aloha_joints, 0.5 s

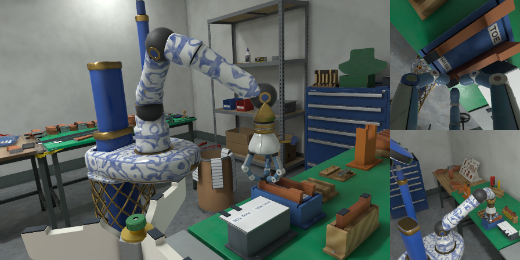R joints 41 47 49 99 137 -55 -72, 538 -59 91, -1 0 -100, 12 -99 0, 22, tips 0 -20 132, 15 9 131, -17 10 132. Torso joints 515. Base. Camera 787 -804 431, -53 82 -22, 85 53 -8
[0.724, 0.822, 0.858, 1.722, 2.398, -0.961, -1.258, 0.16, 0.000, -0.020, 0.132, 0.015, 0.009, 0.131, -0.017, 0.010, 0.132, 0.515, 0.000, 0.000, 0.000]

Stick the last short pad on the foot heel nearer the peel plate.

[0.728, 0.814, 0.866, 1.722, 2.405, -0.970, -1.262, 0.13, 0.000, -0.016, 0.132, 0.014, 0.009, 0.133, -0.014, 0.008, 0.132, 0.515, 0.000, 0.000, 0.000]
